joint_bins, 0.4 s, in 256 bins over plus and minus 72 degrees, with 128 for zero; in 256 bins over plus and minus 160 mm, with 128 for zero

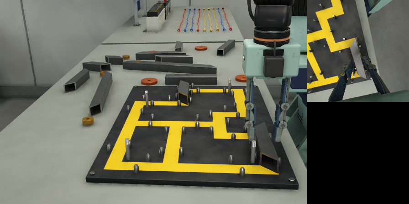R joints -66 26 4 112 -3 42 -19, 193 419 913, 0 0 -100, -100 0 0, 38. Torso joints 349. Base. Camera 322 1110 1251, 13 -92 -37, -99 -12 -5

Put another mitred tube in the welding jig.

143 117 127 132 129 135 111 70 128 128 128 128
